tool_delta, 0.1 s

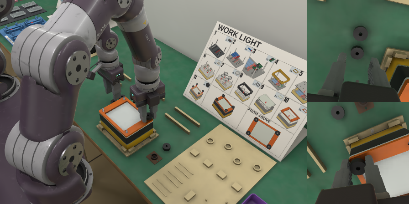R -19 645 647, 0 100 1, -88 0 -48, 24. L -150 686 805, 1 100 0, 66 0 -75, 38. Base. Camera 1543, 0 67 74, 100 0 0

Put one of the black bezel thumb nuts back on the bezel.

R500499500500500560492 L500500500 B500500500
